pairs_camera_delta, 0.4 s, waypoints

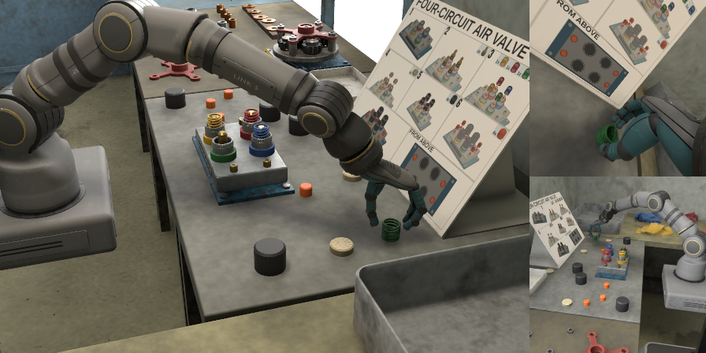R 195 67 955, 3 87 48, 100 1 -8, 36, tips 13 14 105, 20 63 105, 5 62 106. Base. Camera 562, -2 -87 -49

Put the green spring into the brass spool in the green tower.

position x=+0 y=+4 z=+2 rotation rx=+0.0 ry=+0.1 rz=+0.0 grip=-26 thumb thumb_x=+0 thumb_y=+7 thumb_z=+0 index index_x=+0 index_y=-9 index_z=+0 middle middle_x=+0 middle_y=-10 middle_z=+0 | base forward=+0 left=+0 turn_left=+0.0
